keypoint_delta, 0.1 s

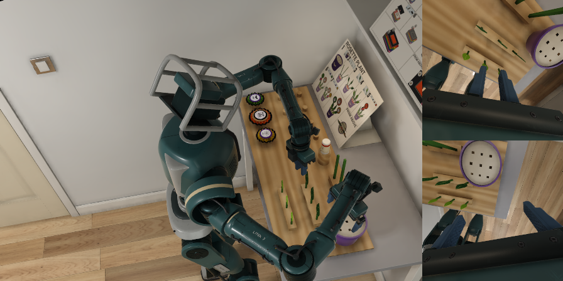R 290 1308 755, -6 99 9, 50 11 -86, 110. L 189 1373 990, 5 99 -10, 50 -11 -86, 24. Base. Camera 1609, -8 76 64, 99 10 0

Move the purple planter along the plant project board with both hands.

R510515503520506466480496535 L513508489500500500500500500 B500500500
